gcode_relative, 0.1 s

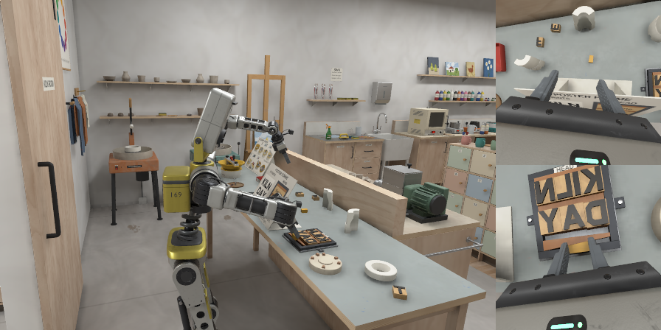R 476 1 57, 51 14 -85, 25 -97 0, 35. L 532 415 334, 48 19 -86, -5 -97 -25, 70. Base. Camera 12 -1454 745, 15 96 -23, 99 -15 2

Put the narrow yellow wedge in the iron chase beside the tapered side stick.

T1 G91 G1 X5.6 Y1.0 Z-1.0 A0.0 B0.0 C0.0 S24.7
